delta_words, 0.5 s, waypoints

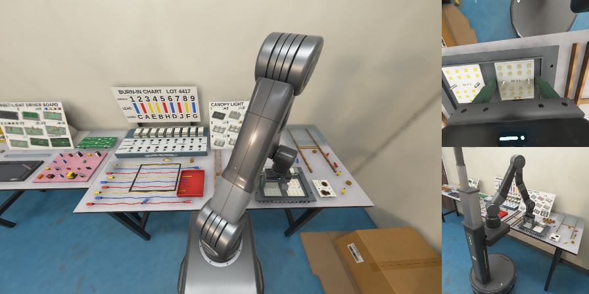R 255 659 381, 1 100 0, -100 1 1, 86. Base. Head 0 45. Camera 709, 0 71 71, 100 0 0

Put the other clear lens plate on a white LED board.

R left 11 up 44 away 7 B500500500
